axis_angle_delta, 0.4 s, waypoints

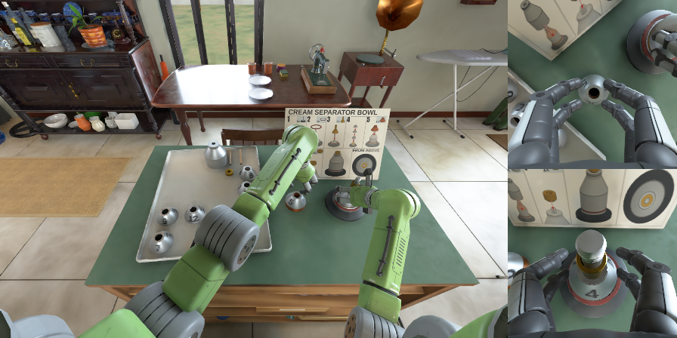R 594 -361 73, 71 3 -70, 4 -100 0, 70, tips 18 -43 147, 18 43 147, -18 45 146, -18 -44 147. L 605 -170 108, 21 -18 -96, -65 -76 0, 30, tips 18 23 147, 18 -23 147, -18 -23 147, -18 23 147. Base. Camera 114 -2 694, 70 0 -72, 0 -100 0

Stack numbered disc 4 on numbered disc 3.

right position: 0.0 0.0 0.0; rotation: -0.25 -0.84 -0.49 0.2; gripper: 8.8; thumb: 0.0 -1.1 0.0; index: 0.0 1.1 0.0; middle: 0.0 -2.2 -0.2; ring: 0.0 2.1 -0.1
left position: -0.2 1.1 1.5; gripper: 3.0; thumb: 0.0 0.0 0.0; index: 0.0 0.0 0.0; middle: 0.0 0.0 0.0; ring: 0.0 0.0 0.0
base: 0.0 0.0 0.0
